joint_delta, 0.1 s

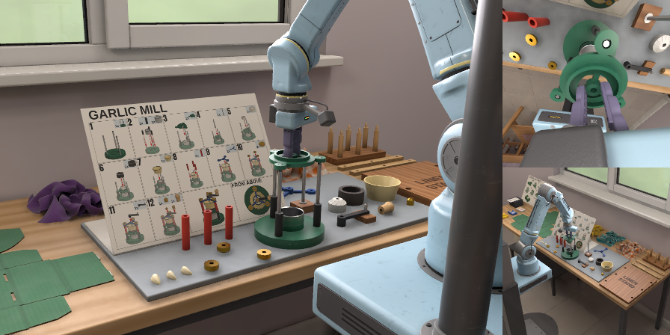R joints 7 26 17 121 -23 40 -16, 477 51 957, 0 0 -100, 41 -91 0, 20. Torso joints 532. Base. Camera -412 693 1252, 81 -50 -29, -52 -85 1

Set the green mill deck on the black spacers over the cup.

R497505497502499492505490 B500500500
